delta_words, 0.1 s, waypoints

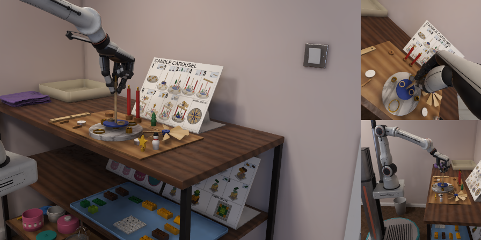R -245 268 1411, 2 100 5, 54 -5 84, 0, tips 21 55 176, 33 71 178, 9 76 178, -14 58 87, -30 57 78. Base. Camera 456, 1 27 96, 100 -3 0

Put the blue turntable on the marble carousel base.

R right 0 tipaway 0 open 1t500496500i501506500m500505500r499500502l500500501 B500499500
